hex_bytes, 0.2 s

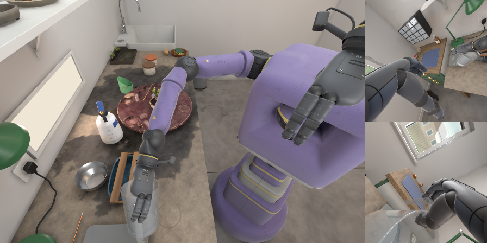R -114 530 179, -33 81 -49, 11 -48 -87, 39, tips 16 14 105, 26 69 106, 7 69 106. L 219 216 226, 1 100 0, 68 0 74, 83, tips 17 11 104, 26 -92 107, 7 -92 107. Camera 740, 1 71 71, 100 -1 0

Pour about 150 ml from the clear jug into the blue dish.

6B680285E79F7E2835B47800800800800800800800800800800800800800800800000800800800800800800800800800
